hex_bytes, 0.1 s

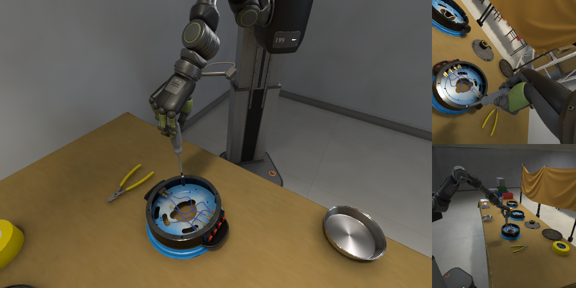R -97 317 413, -14 99 4, -51 -4 -86, 18, tips 19 32 113, 25 65 113, 9 66 114, -12 41 61, -26 46 51. Camera 579, 1 66 75, 100 -2 0

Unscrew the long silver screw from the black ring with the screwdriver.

7EB8048028487E3A6CF7C800800800800800800800800800800800800800800800
